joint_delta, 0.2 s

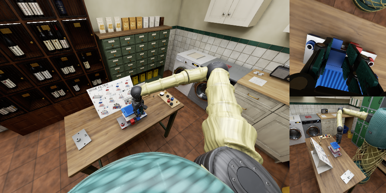R joints 94 50 69 124 82 74 -118, 587 -167 152, 0 0 -100, -22 98 0, 31. Torso joints 821. Base. Camera 126 -32 813, 66 -27 -70, -38 -92 0

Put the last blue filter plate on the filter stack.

R498499498500494496503490 B500500500
